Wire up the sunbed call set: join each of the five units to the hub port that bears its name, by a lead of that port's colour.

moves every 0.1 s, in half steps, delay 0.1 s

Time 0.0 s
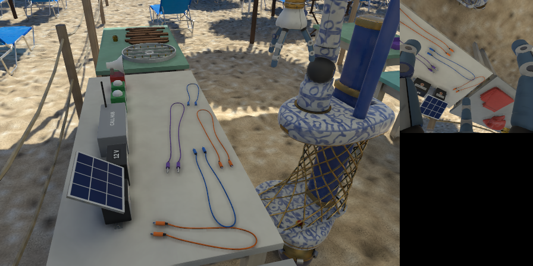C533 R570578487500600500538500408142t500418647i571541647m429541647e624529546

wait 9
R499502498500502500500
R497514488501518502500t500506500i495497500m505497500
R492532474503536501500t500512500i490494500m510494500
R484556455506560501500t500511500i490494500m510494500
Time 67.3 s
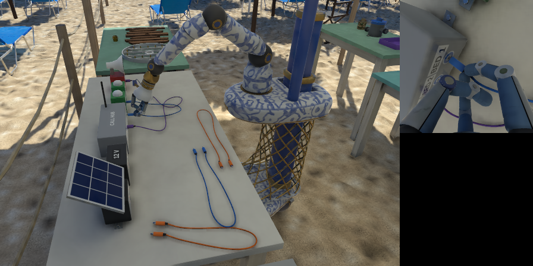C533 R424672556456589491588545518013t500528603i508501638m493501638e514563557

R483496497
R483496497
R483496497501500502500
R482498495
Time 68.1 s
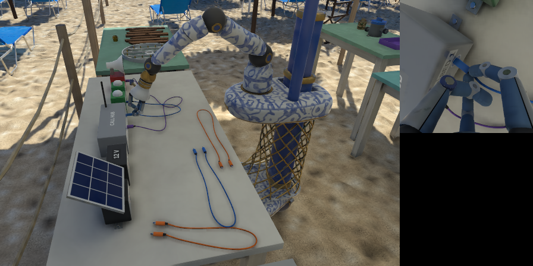C533 R421671555456590491588545518019t500528603i509509639m493509639e513566555

hold
hold
R491504497t500489515i493492492m506493492
R500504500t500466529i497494491m501494491
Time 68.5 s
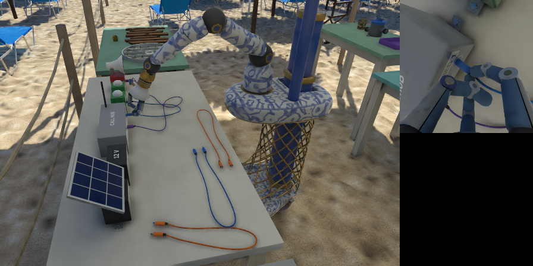C533 R421670555456590491588544518020t500528603i509510640m493510639e513566555

R506502501t500459527i502496490m496497490
R513494501t500464514i508499490m490500490
R528484505497500507500t500475508i508503494m492504496
R536478507496498512500t500481504i506504501m494504502
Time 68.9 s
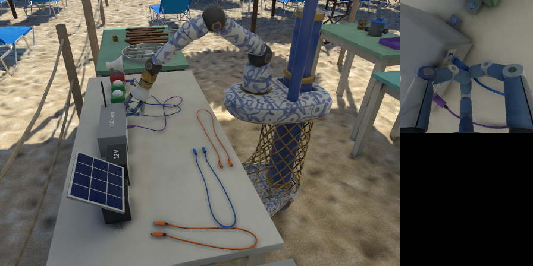C533 R423671555455589491587546518007t500493629i512506631m488506630e514564556

R541476504498486508500t500492502i503503504
R543474493501468502500t500499500
R548476475502438496500t500503500i500501502
R556478462502410496500e505474564
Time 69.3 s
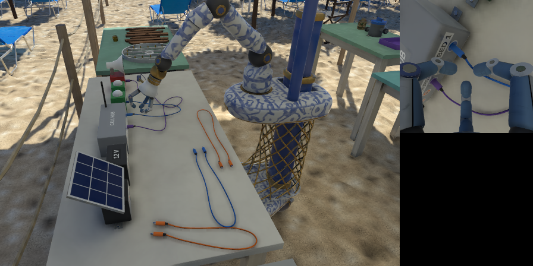C533 R431666555451586485582551527027t500476633i518510632m482510632e518553568

R556482455502398496500e498488547
R553486450504396495500
R550490449504394495500
R550492449505394497500
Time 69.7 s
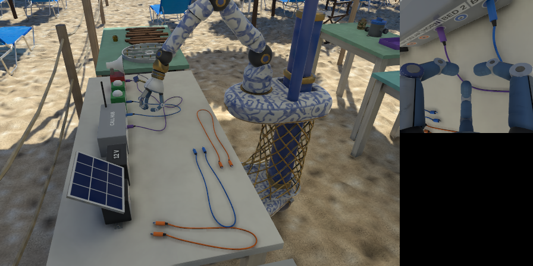C533 R443661545473588460546548575026t500479633i518510633m482510632e518549578

R548494449506394498500
R546496447506394498500
R545498445506396498500
R546498447507396500500
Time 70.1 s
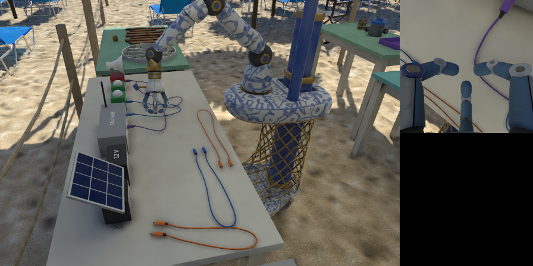C533 R454660534507590456480544587026t500479633i518510633m482510632e513554576

R547498444506396501500
R544500444506396501500
R544502444504396502500
R546502443502396503500
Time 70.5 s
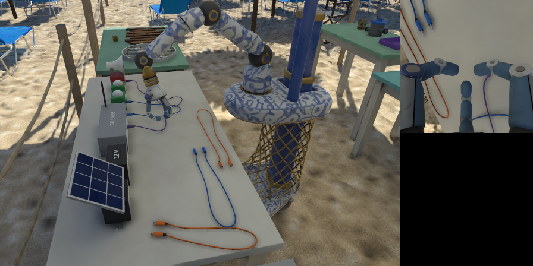C533 R465659523533592477423540550026t500479633i518510633m482510632e509563567

R546504443503396505500
R546504443502398506500
R549506443501398504500
R548508446499396503500
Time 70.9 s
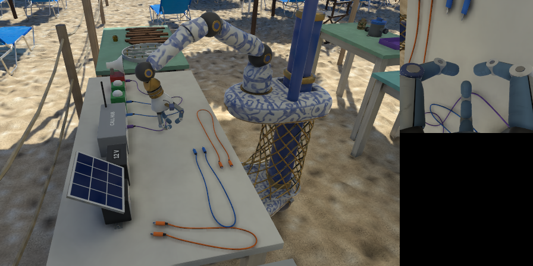C533 R475660511536593507409537481026t500479633i518510633m482510632e510570554

R548510446498396504500
R548514446498398504500
R548518446498396504500
R546522450497396502500
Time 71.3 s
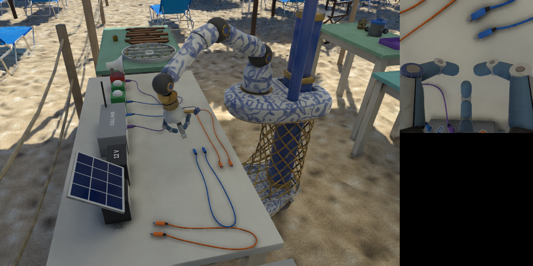C533 R484663501519594528447534422026t500479633i518510633m482510632e518572543

R545530455497402502500
R539536462497412502500
R527540475497436499500
R515538490499462498500
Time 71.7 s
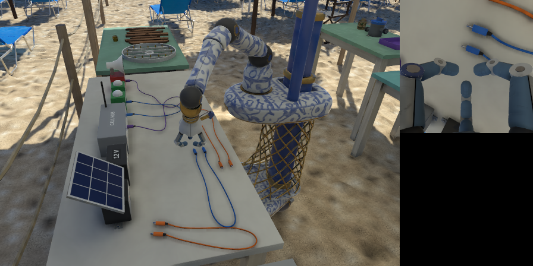C533 R493669491495595531512532406026t500479633i518510633m482510632e525571537

R504526499
R501510502498496501500
R500500500498500501500
hold
